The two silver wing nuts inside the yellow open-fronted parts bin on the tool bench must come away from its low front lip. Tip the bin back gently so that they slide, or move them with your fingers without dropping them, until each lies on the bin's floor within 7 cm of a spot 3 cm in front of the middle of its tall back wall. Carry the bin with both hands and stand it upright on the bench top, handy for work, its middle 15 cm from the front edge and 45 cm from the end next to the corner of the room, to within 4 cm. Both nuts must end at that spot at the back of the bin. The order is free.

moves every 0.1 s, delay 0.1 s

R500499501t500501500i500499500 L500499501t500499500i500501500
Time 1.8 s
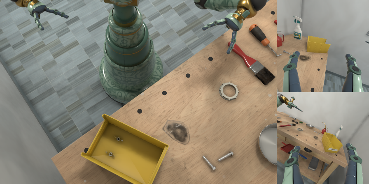C572 R429662361578507437446457428083t500451596i500549597e393695439 L553658343431511428428477565083t500550596i500451597e559697412

R501500498499499502500t500504501i500494502 L499500499t500496501i500506502
R503502493498499505500t500515504i500477504 L497501496500499499500t500485504i500523505
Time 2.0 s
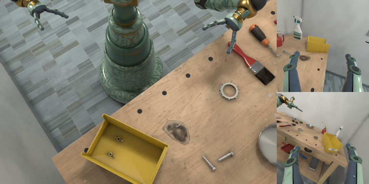C572 R429662360578508438447456428083t500452597i500548597e393695438 L553658342431512428428477565083t500548597i500452597e559697412

R506504485497498508500t500504500i500496500 L495501491501499498500t500495500i500504500
R509506477496496512500t500501499 L492502486502499497500i500500498
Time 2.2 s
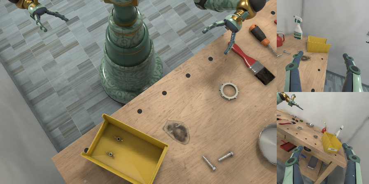C572 R431663357578511439450452428065t500460599i500536600e391694435 L552659340432513428427478564065t500540599i500464600e560697411

R511507472495495515500t500503500i500495500 L490504481502498497500t500503497
R512508469495495516500t500500499i500501498 L488504477502497496500t500499499i500499498
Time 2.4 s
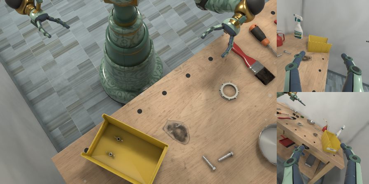C572 R433665351579517441459444428071t500458598i500540598e387692428 L550660336434516427425479563073t500542597i500459598e560696410

R513508469495494517500t500502499 L486505475502497495500t500496499i500502499
R513509469495494517500t500502498i500502498 L486505473503497495500t500494500i500504500
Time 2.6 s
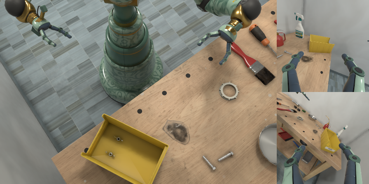C572 R436667344579525444469437429067t500460597i500538598e385689419 L547661330436520426423480561070t500541596i500460597e561695407

R513509469495495517500t500504499i500499499 L486505472503497495500i500504500
R513509469494495517500t500504500i500497500 L485505472503497495500t500496500i500506500
